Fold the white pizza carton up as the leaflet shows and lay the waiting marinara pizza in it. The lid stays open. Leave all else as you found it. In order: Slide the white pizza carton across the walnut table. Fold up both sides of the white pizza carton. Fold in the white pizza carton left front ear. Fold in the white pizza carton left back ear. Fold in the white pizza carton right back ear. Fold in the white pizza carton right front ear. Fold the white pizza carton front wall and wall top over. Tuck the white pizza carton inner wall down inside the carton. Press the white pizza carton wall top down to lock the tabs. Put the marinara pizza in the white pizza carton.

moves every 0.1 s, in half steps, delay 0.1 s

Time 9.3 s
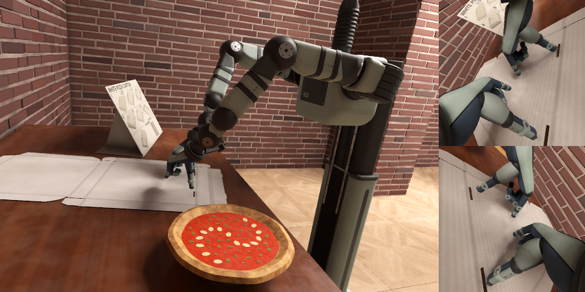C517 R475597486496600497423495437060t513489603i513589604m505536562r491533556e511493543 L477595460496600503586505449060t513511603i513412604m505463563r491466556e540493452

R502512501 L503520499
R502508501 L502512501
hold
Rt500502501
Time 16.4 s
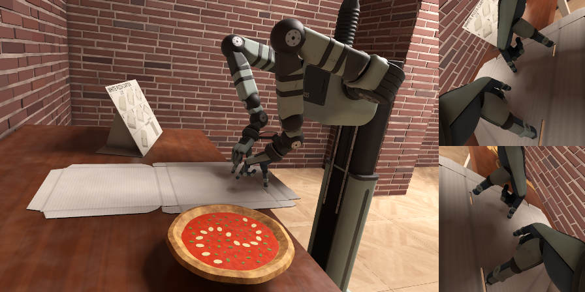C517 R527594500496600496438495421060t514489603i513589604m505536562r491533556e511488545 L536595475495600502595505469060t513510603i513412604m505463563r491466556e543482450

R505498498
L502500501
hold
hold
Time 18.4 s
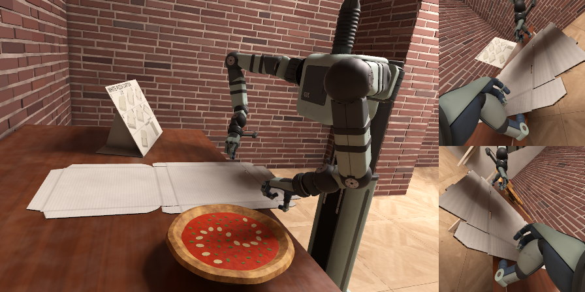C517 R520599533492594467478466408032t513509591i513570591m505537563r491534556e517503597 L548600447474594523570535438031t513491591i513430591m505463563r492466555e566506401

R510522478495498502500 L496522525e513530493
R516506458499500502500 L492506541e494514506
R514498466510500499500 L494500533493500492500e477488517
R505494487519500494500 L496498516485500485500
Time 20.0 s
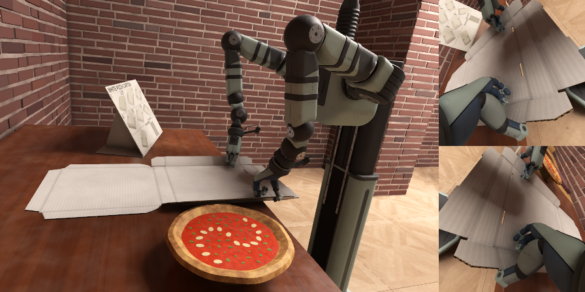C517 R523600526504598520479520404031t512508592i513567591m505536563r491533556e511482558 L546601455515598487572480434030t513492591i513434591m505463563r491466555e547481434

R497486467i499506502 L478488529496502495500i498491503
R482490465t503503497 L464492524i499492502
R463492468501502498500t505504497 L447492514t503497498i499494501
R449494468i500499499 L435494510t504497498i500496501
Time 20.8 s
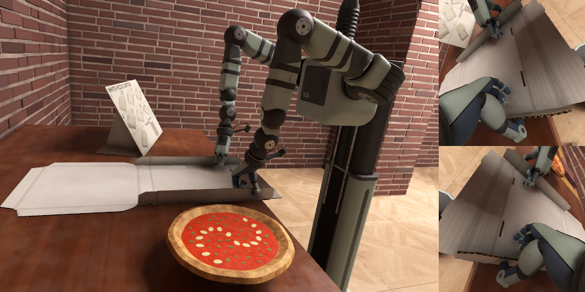C517 R511599517506597525479526406032t511509591i513570591m505536563r491533556e513479549 L530599457519597482571474434032t509492592i513431594m505463562r491466555e545477446

R507504470497502501500t505503497 L493506530504500502500m500500497r500500498
R508506473 L495508527504498505500t504500499i499494499m500500503r500500503
R505504478496502500500t506505496 L494506519t506500498
Rt506505496 Lt507499498
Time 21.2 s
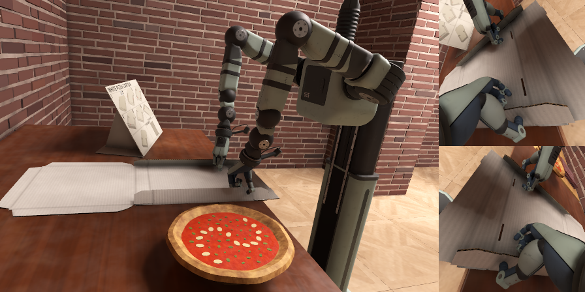C517 R511599513505597525479526406033t511508592i513570591m505536563r491534556e513480546 L528600461518597482570475434029t508492592i513436592m505464559r491467553e544479448

R505500487t506505496
Lt508495497i500499500
R501500498500500500500t506505496 L501500498500500500500t509495497
Ri500500501 Lt509494497
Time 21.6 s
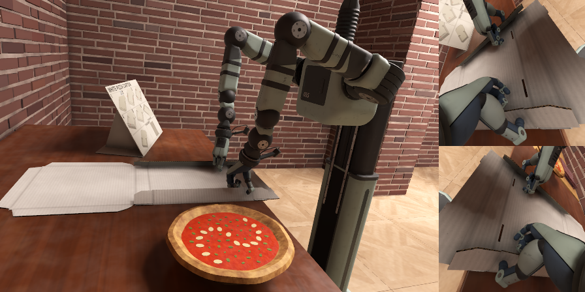C517 R511600513505597525479525406032t512508591i513570591m505536563r491533556e513480546 L527601461518597482570475434034t508494592i513431591m505463563r491466556e544479448

R503500495t504504496 Lt508495497
hold
Lt506496497
Rt502502497r500500501
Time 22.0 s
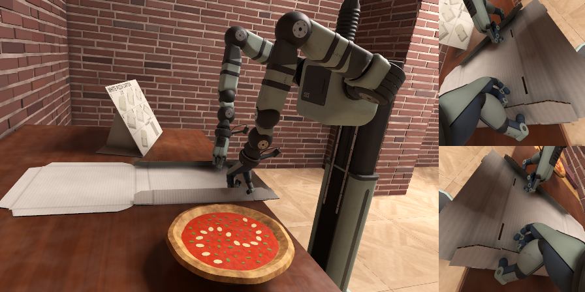C517 R510599514505597525480526405029t515511590i513570592m505536563r491533555e513480546 L527600460518597481570474433031t513491591i513430591m505463563r491466555e544479448

Ri500500499m500500499 Lr501500500
R506502485497504501500t502501497 L500502516504498502500
R509504475496506500500t501501498r500501500 L501504528506496501500
R508502473494506499500t501501497 L500504530508496502500
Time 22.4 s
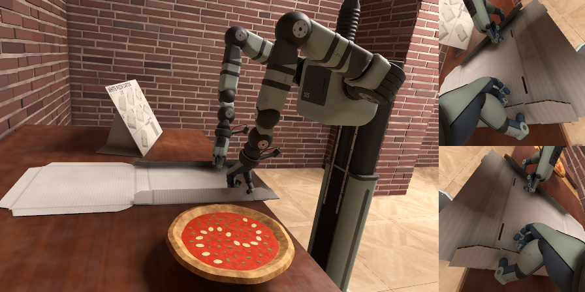C517 R510599514505597525479526406030t514511590i513569591m505537562r491533556e513480546 L527600460518597481570474433031t513490591i513430591m505463563r492466555e544479448

R508502477t503502497 Lt506497497
Ri500500501 Lt507496497r499500500
Rt505504497r500499500 L500504521t508496497
Rt505505497
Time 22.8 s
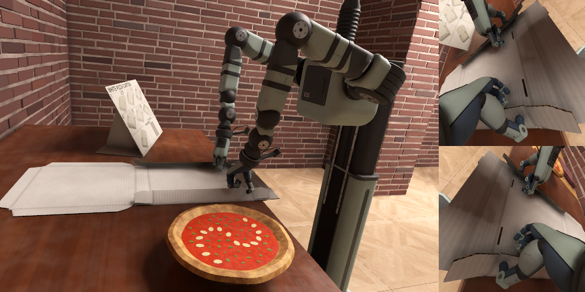C517 R511599512506597524478525406033t511507591i513570591m505537562r491534555e513480546 L527600461517597483571476434032t511492591i513430591m505463563r492466555e544479447

hold
Rt506506497 Lt509495496
Rt506505497i500501501 Lt509496497i500499501
R499492502489502503500t507504499i500503502 L504494505510498507500t510497499i500498502
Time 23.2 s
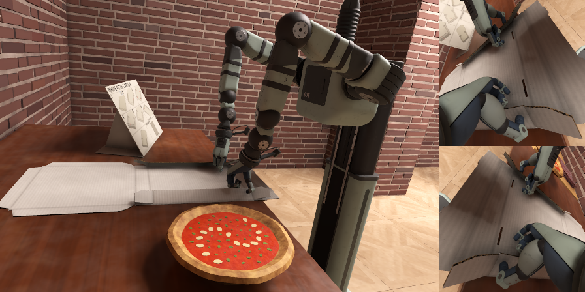C517 R511599512506597524478525406033t511507591i513569592m505537562r491533555e513480546 L527600461518597483571476433032t511492591i513430591m505463563r491466555e544479447

R493478526479502505500i500503502 L512480482516498516500
R486478551474508506500t506502500i500501501 L519480451517492518500t509499500
R482484567473516508500t504500500 L524484435518486521500t506501501
R486464556475520509500t502498501 L520464447518482521500t501502501
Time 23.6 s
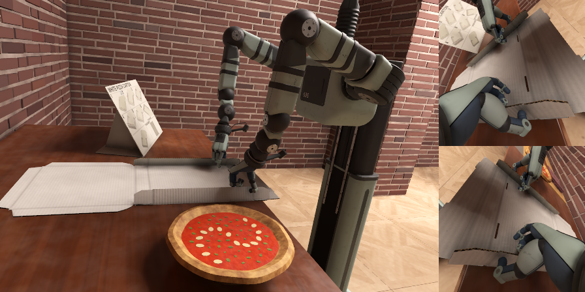C517 R509596517504599511475512404031t517511591i513572594m505537562r491533555e512480558 L528598456509599493574488433031t520489591i513428593m505463563r491466555e547479436

R495432527477518508500t497497502 L513432473515480519500t494503502
R501440507485512506500t495497502 L507440492509486514500t492503501
R503474504494506503500 L503474499
Rt497499500
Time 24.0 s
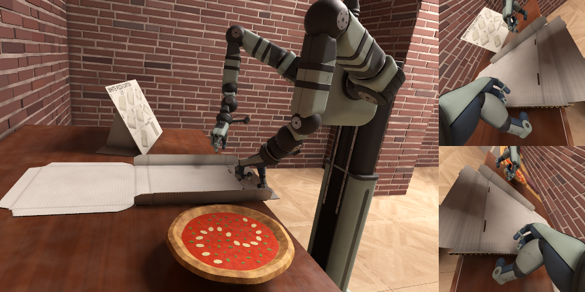C517 R507586524499600495463495407033t517508592i513572594m505537562r491533555e515475576 L530587449496600503582505443033t517492592i513428593m505463563r491466555e557474422

Rt498499500 L498502499t498500500
hold
L504500500502500501500
Rt499500500
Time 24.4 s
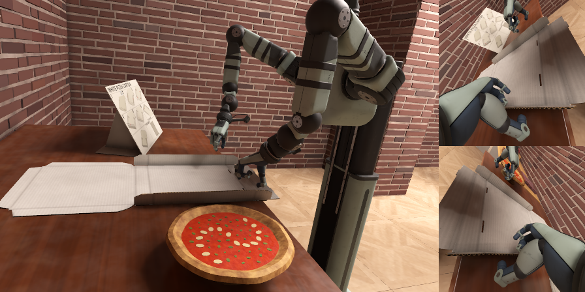C517 R506585524498600494463494407034t514507593i513572594m505537562r491533555e515475576 L530587449496600503582506443034t514493592i513428593m505463563r491466555e557474422

R504498502
hold
hold
hold
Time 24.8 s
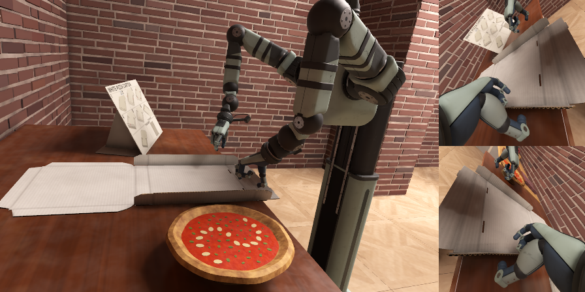C517 R507585524498600494463494407034t513507593i513572594m505537562r491533555e516475577 L530587449495600504582506443034t513493592i513428593m505463563r491466555e557474421

hold
R478498465503502499500t500498502i500502502 L515498501504498509500t499498498i500502498
R451498430504506497500t500494507i500505507 L527498501511494517500t499497500i500503500m500500499
R444498415505508498500t500491510i500508510 L530502496514492521500t500499499i500501499m500500499
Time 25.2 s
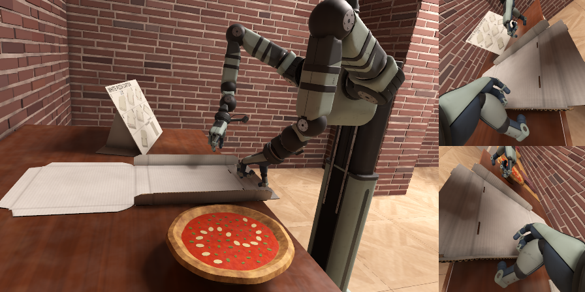C517 R503585519499600495462495408036t513506594i513573595m505537562r491533555e515475573 L532586450491599506582511444032t513492592i513430592m505463563r491466555e558475419

R445496416504508500500t501492509i500508509 L530502496514494521500i500500499m499500500
R446496419504508500500t502494505 L530500500513494523500i500500499m500500501
R446500423503508499500t500498502 L529500505513492523500
R448512429503508499500t499499500 L527506505512492520500
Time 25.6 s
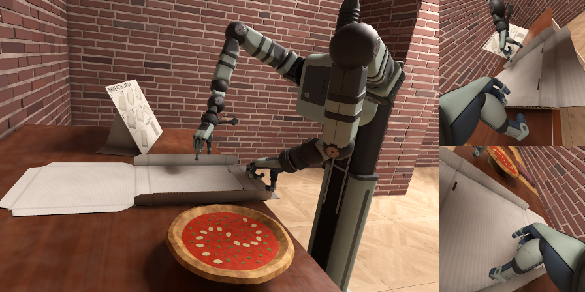C517 R490585500500600499456499410051t514496604i512583605m505537562r491533555e514475556 L537586449474595515582530451031t513491591i513430591m505463563r491466555e566488404

R453528436503506499500 L522516505511494517500
R466550457 L512530507507496513500
R480566478 L504540509
R491558495 L499544511
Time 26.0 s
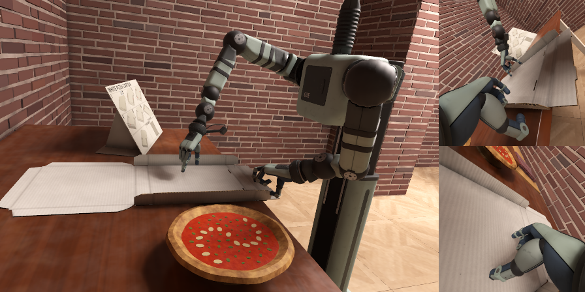C517 R481593488501600501453501412051t513496604i512583606m505537562r491533555e512484544 L541591450463591520580542457031t513491591i513430591m505463563r491466555e574504396

R499538502 L497538519
R503518504 L490510540
R503518506i500501499 L477484560
Rt501500501 L466480554m500500501
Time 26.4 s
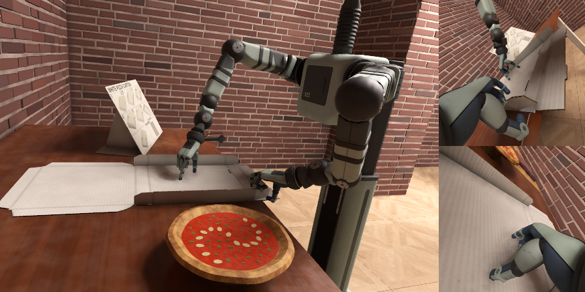C517 R480598487499600499453499412051t512496604i512582606m505537562r491533555e511492542 L540596455462590520580543457031t513491591i513430591m505463562r491466555e571513398

L460482535
Ri501502500 L456486517
L453492507
L448494495
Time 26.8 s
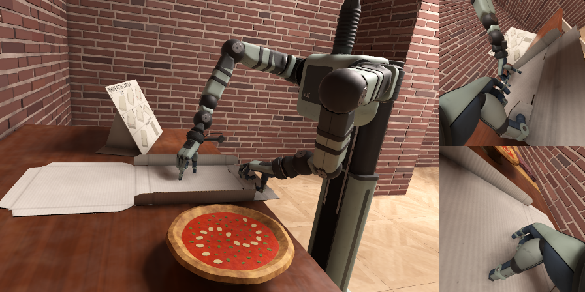C517 R480598487499600499453498412051t513495605i512582605m505537562r491533555e511492542 L530593463463591520580542457032t513492591i513430591m505463563r491466555e564510403

Ri501503500 L454496489t499499500
L490492497t499499499
L524480506
Rt500503501i500497501 L519454503500498500500
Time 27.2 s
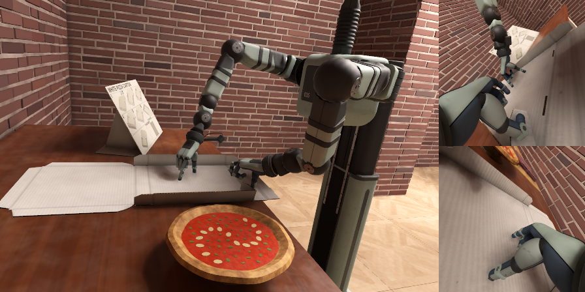C517 R480598487500600499453499412053t513495605i513583606m505537562r491533555e511492542 L525591462463591520580542457031t513491591i513430591m505463563r491466555e561505406

Rt500510502i500490502m500500498r500501498 L492434493500494500500
R505516507503500499500t500518502i501482502m500500497r500500497 L454456475499490502500
Rt501524502i502475502 L422490460499486502500t500501500
R504518509t501525501i502475501m500500497r500500498 L408502455501484503500
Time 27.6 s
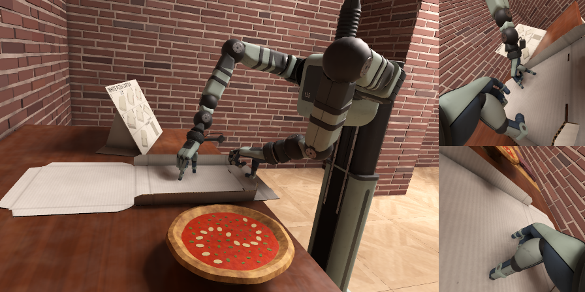C517 R480598486499600499453499412048t512498605i512580606m505537560r491534553e511492542 L520582458461590517582543462031t512490591i513430591m505463563r491466555e563495405

Rt501520501i501480501r500500498 L407504454501484503500
Rt501514500i501486500m500500497r500500498 L407504454501484503500
Rt501510500i501490500r500500498 L408502455501484503500
Rt501507500i501493500m500500497r500500498 L408502455499484502500
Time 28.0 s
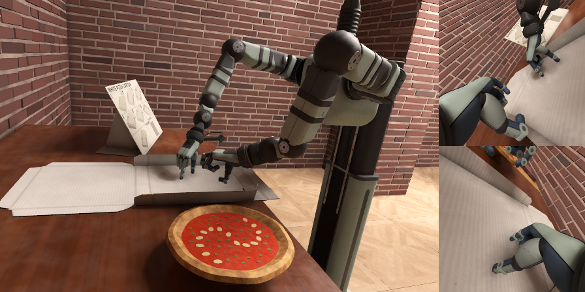C517 R480597486499600499453499412038t512505606i512574607m505537557r491534551e511492542 L499583447457589514585545472031t512491591i513430591m505463563r491466555e560492409

Rt501504500i501496500r500501498 L408504455499482502500
Rt500501500i500499500m500500498r500501498 L408504455501482503500
Rt500498500i500501500m500501499 L410504456501484503500
Rt500497500i500503500r500501499 L410504456501484503500
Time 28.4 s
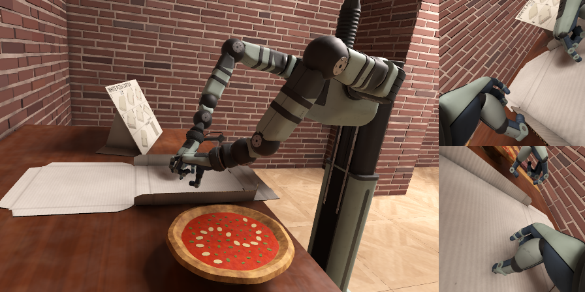C517 R480597486499600499453499412038t512505606i513574607m505537554r491535548e511492542 L478584437454589508587546483031t512491591i513430591m505463563r491466555e556494413

Rt500495499i500505499m500500502r500501501 L408504455499484502500
Rt500494499i500506499m500499503r500500502 L408504455499484502500
Rm500499504r500499503 L412506457501484503500
Rt500493499i500506499r500499503 L429520468501486503500
